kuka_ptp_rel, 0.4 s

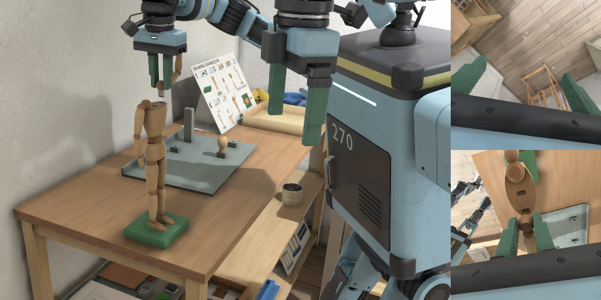R joints 130 33 -97 82 -68 104 -1, 490 -203 386, -2 -4 -100, 77 -63 1, 22. L joints -4 142 37 101 141 -89 36, 376 278 454, 0 0 -100, 0 100 0, 110. Torso joints 502. Base. Camera 607 781 634, -25 -89 -38, -97 26 4

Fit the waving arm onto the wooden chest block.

R: PTP_REL {A1 -0.66, A2 0.34, A3 -0.16, A4 0.89, A5 -0.45, A6 -0.78, A7 0.36}
R: GRIP(0.0)
